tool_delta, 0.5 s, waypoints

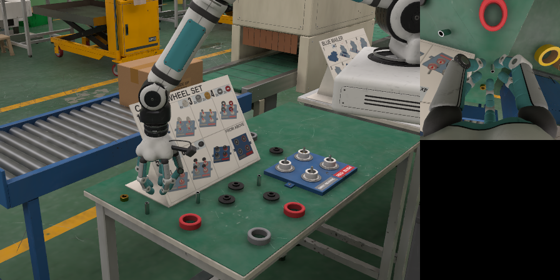R -129 631 1177, 1 100 1, -98 1 -19, 35, tips 0 -26 147, 24 -8 146, 15 21 147, -15 21 146, -24 -8 147. Base. Camera 722, 0 39 92, 100 -1 0

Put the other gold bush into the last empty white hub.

R441587505499500522501t500500500i500500500m500500500r500500500l500500500 B500500500
